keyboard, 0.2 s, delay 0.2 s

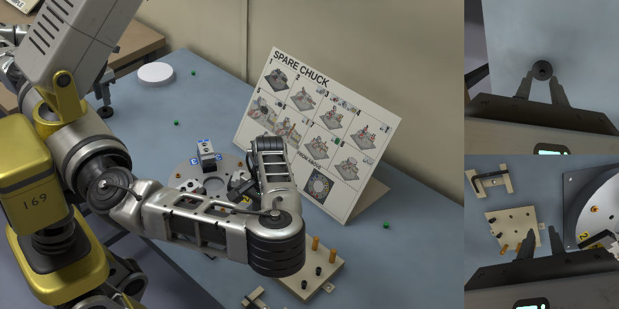R 66 913 773, -1 100 0, -76 -1 65, 28. L -402 974 1313, 0 100 0, 70 0 -72, 34. Base. Camera 1032, 0 68 74, 100 1 0

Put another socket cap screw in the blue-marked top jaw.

R> d42 f15 s26 e1
